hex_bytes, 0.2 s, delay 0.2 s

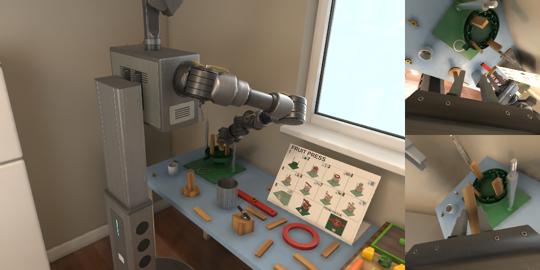R 105 678 1491, -39 67 63, 92 31 25, 23. L -14 602 1608, 32 88 -34, 88 -41 -23, 34. Base. Camera 1667, 0 40 92, 100 -1 0

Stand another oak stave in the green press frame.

9676E79368F09845AEFFF7B58027666F87E3A48AA8800800800
